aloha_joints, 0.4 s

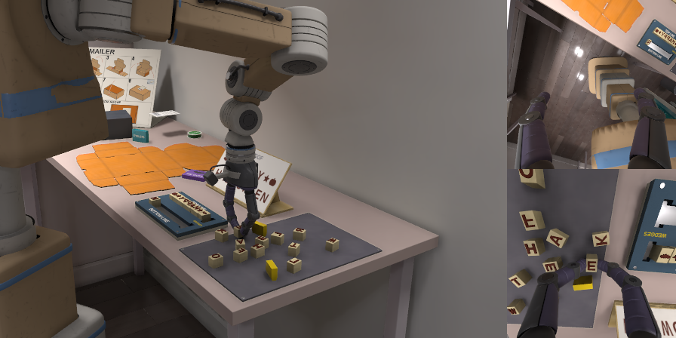R joints 77 49 -109 105 -64 -16 80, 322 -331 24, 0 0 -100, 44 90 0, 11, tips 0 -14 146, 0 14 147. L joints 134 31 -93 126 -83 41 -84, 282 202 368, 0 0 -100, 0 -100 0, 126, tips 0 75 146, 0 -74 147. Torso joints 568. Base. Camera -636 -821 515, 85 41 -32, 44 -90 1
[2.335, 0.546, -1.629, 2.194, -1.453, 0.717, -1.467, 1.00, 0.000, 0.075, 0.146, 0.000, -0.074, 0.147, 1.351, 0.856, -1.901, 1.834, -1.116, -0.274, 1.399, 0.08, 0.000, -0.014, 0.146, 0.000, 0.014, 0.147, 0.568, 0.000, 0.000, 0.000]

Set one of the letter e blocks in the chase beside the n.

[2.334, 0.546, -1.629, 2.194, -1.453, 0.716, -1.468, 1.00, 0.000, 0.075, 0.146, 0.000, -0.074, 0.147, 1.344, 0.890, -1.908, 1.864, -1.105, -0.290, 1.389, 0.00, 0.000, 0.011, 0.133, 0.000, -0.022, 0.125, 0.568, 0.000, 0.000, 0.000]
